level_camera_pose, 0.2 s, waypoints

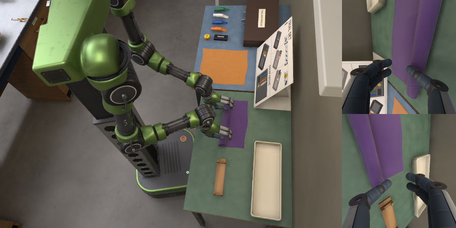R 54 1305 561, 65 75 -15, 73 -66 -17, 30, tips 0 -24 145, 12 23 147, -12 23 147. L 86 1331 746, 74 65 -17, -64 76 14, 30, tips 0 24 146, 12 -23 146, -12 -23 147. Base. Camera 2207, -15 87 48, 99 17 0
R514826390565575485573434483030t500500500i500500500m500500500 L521833436574565483436576514030t500500500i500500500m500500500 B500500500

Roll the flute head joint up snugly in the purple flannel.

Rt500499500 L526834435574565483436576514030t500501500
